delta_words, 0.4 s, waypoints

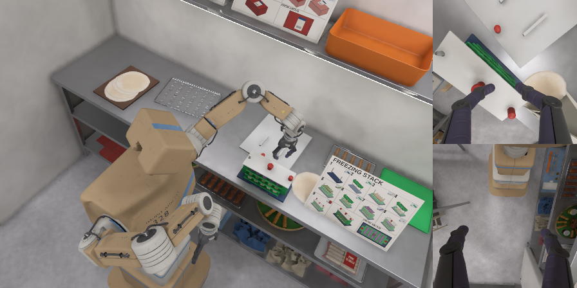R 66 1172 457, 0 100 0, 52 0 85, 126, tips 0 -74 146, 0 74 147. L 435 1237 935, 1 100 -1, 96 0 27, 35, tips 0 27 146, 0 -26 146. Base. Camera 1414, 7 78 62, 100 -9 0

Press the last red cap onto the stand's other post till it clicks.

R near 1 tipaway 0 L left 46 down 13 away 100 ccw 8 open 1i500499500
